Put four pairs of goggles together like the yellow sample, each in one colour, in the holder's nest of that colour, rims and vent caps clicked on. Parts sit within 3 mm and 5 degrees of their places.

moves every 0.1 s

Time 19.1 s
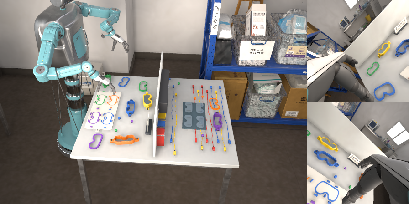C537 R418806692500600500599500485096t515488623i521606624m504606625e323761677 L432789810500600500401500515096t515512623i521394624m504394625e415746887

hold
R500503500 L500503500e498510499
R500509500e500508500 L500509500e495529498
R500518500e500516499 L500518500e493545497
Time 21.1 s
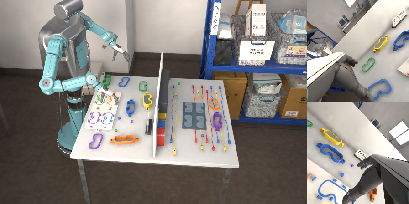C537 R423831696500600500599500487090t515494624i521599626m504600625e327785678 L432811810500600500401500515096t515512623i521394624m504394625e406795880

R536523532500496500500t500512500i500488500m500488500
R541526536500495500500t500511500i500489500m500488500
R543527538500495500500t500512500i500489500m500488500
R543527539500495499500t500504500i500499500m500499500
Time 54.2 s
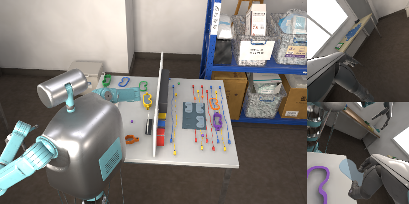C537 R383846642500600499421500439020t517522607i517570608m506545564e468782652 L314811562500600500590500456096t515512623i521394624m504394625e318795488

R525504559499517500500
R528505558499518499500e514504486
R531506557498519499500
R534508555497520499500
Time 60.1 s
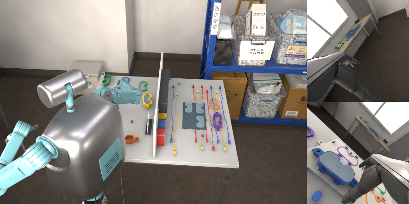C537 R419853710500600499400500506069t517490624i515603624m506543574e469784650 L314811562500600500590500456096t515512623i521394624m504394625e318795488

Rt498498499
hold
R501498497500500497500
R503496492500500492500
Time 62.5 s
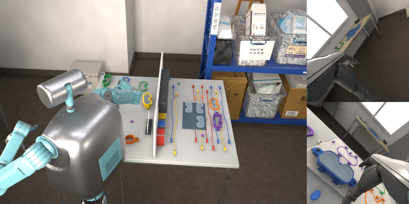C537 R419853710499600500400499506071t515487623i515604624m506543574e469784650 L314811562500600500590500456096t515512623i521394624m504394625e318795488

hold
hold
R497500490500500501500e509497495
R493499478500500503500
R490498466500500505500
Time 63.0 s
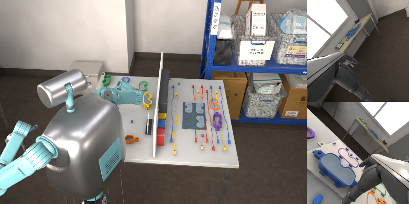C537 R418853706498600500400498506071t515487623i515604624m506543574e472784647 L314811562500600500590500456096t515512623i521394624m504394625e318795488

R488498459501500506500
R487498455500500507500
R487498457500500507500
R490501466500500505500
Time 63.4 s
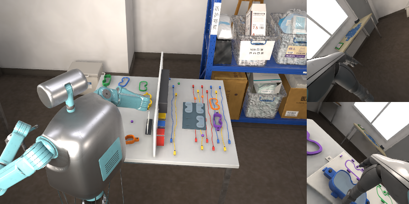C537 R412852689489599501401489506071t515487623i515604624m506543574e482787635 L314811562500600500590500456096t515512623i521394624m504394625e318795488

R493506477500500504500
R497510488
R499510496
R498506500
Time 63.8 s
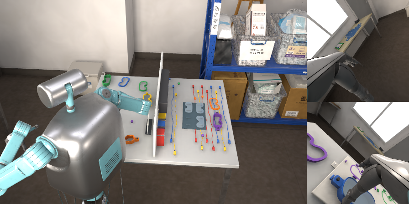C537 R411855683485599501401485506071t515487623i515604624m506543574e483790630 L314811562500600500590500456096t515512623i521394624m504394625e318795488

R496502501
R496500501
R496500501
R496500501
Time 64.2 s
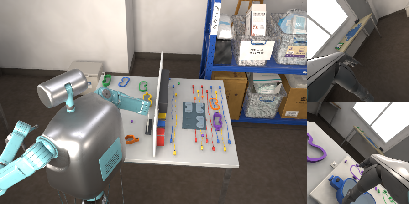C537 R409856683485599501401485506071t515487623i515604624m506543574e482790631 L314811562500600500590500456096t515512623i521394624m504394625e318795488

R496500501e499497505
hold
R500500501
R504499511500500498500
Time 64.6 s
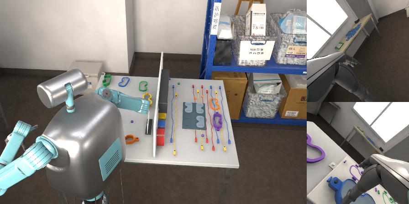C537 R408856683485599501401485506071t515487623i515604624m506543574e482789632 L314811562500600500590500456096t515512623i521394624m504394625e318795488

R509497522500500496500
R513496532499500495500
R515496537499500494500
R515496540500500494500
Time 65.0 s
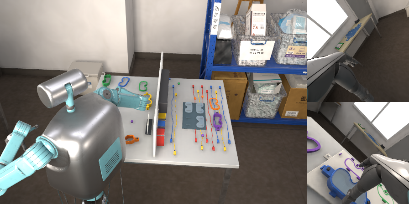C537 R413854695492600500401492506071t515487623i515604624m506543574e478787640 L314811562500600500590500456096t515512623i521394624m504394625e318795488

R515496539500500494500
R513496533500500494500
R511497525500500495500
R506499514
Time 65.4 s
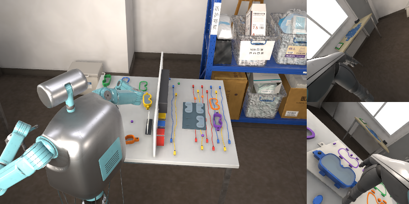C537 R419853709499600500400499506071t515487623i515604624m506543574e470784649 L314811562500600500590500456096t515512623i521394624m504394625e318795488

R502500505
hold
hold
hold
R494499491
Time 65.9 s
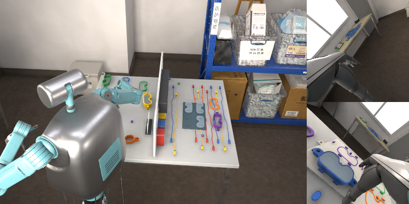C537 R419853710500600500400500506071t515487623i515604624m506543574e470783650 L314811562500600500590500456096t515512623i521394624m504394625e318795488

R486498480e513497492
R478498468e517496489
R472498459
R468497454500500500500
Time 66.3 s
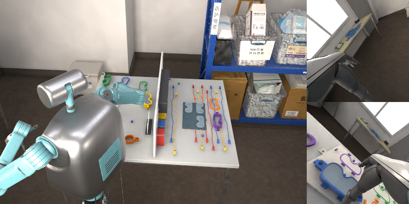C537 R411852698500600500400500506071t515487623i515604624m506543574e476782646 L314811562500600500590500456096t515512623i521394624m504394625e318795488

R466497452
R466497451
R466496450
R466496450
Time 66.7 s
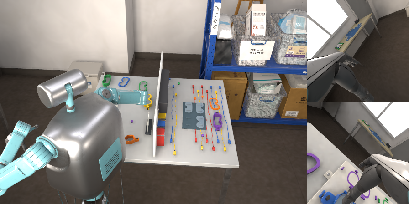C537 R397851678501600501400501506071t515487623i515604624m506543574e479781643 L314811562500600500590500456096t515512623i521394624m504394625e318795488

R465496451
R465496451
R465497451
R466497451
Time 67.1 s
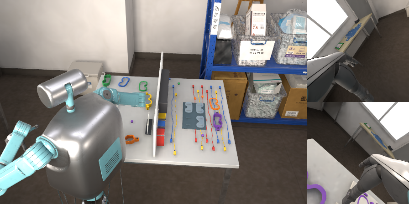C537 R383849657501600500400501506071t515487623i515604624m506543574e475787642 L314811562500600500590500456096t515512623i521394624m504394625e318795488

R466497452e478534487
R466497452e473537483
R466497452
R468496455
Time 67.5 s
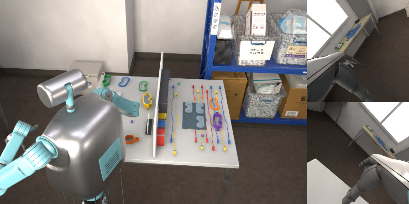C537 R368848637501600500400501506071t515487623i515604624m506543574e464802636 L314811562500600500590500456096t515512623i521394624m504394625e318795488

R471496459
R478498469
R486499479
R493499489
